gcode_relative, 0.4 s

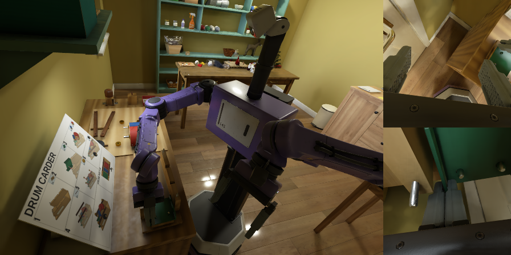R 590 68 65, 16 39 -91, -93 37 0, 5. L 489 270 295, 50 1 -87, 3 -100 0, 94. Base. Camera 754 355 698, -58 -57 -58, -76 64 13

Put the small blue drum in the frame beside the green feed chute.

T1 G91 G1 X-1.2 Y-2.3 Z5.6 A-0.2 B0.1 C0.0 S15.1
